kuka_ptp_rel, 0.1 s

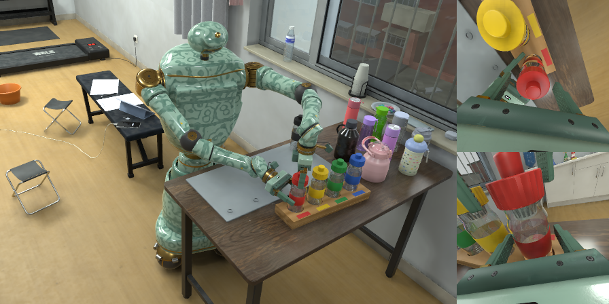R joints 69 -18 -87 44 -20 -39 -73, 651 224 843, 84 50 -21, 51 -86 -1, 82. L joints 107 26 -97 58 130 -106 128, 648 223 932, 1 0 -100, 89 -46 1, 85. Torso joints 247. Base. Camera 1729 -513 1840, -78 31 -54, 34 94 6

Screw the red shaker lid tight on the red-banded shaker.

R: PTP_REL {A1 0.20, A2 -0.12, A3 -0.12, A4 -0.17, A5 0.98, A6 0.06, A7 -0.89}
R: GRIP(42.0)
